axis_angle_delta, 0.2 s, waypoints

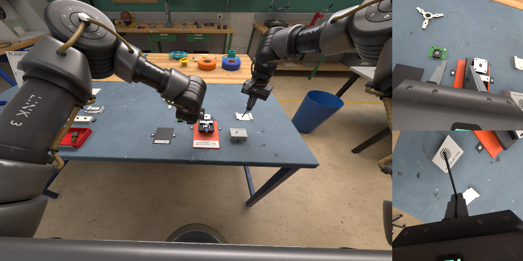R 645 -242 131, 0 0 -100, 58 82 0, 3. L 616 35 101, 71 0 -70, -1 -100 -1, 50. Base. Head 1 48. Camera 130 3 522, 67 2 -74, 3 -100 0

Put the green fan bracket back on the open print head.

right position: 0.0 0.0 0.0; gripper: 0.0
left position: 2.5 3.9 -2.1; rotation: 0.23 0.96 -0.17 0.1; gripper: 5.9
base: 0.0 0.0 0.0
